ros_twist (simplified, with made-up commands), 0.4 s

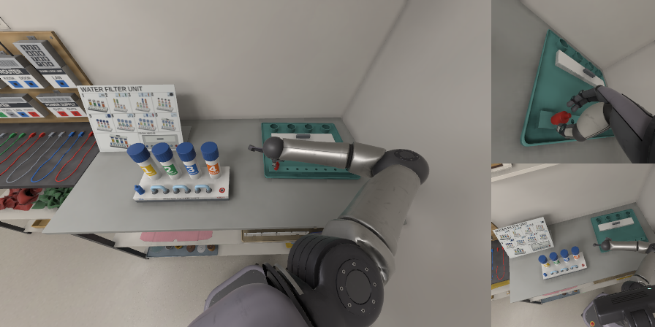R 421 -380 68, 0 0 -100, 39 -92 0, 33, tips 12 17 104, 19 62 105, 6 62 105, -8 34 56. Base. Head -31 52. Camera 115 -41 612, 53 -32 -78, -51 -86 0

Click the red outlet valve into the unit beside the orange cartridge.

twist: {linear: {x: -0.001, y: 0.001, z: -0.017}, angular: {x: 0.00, y: 0.00, z: 0.00}}
gripper: {position: 0.033}
thumb: {thumb_x: 0.000, thumb_y: 0.000, thumb_z: 0.000}
index: {index_x: 0.000, index_y: 0.000, index_z: 0.000}
middle: {middle_x: 0.000, middle_y: 0.000, middle_z: 0.000}
ring: {ring_x: 0.000, ring_y: 0.000, ring_z: 0.000}
cmd_vel: {linear: {x: 0.000, y: 0.000}, angular: {z: 0.000}}
head: {pan: 0.00, tilt: 0.00}
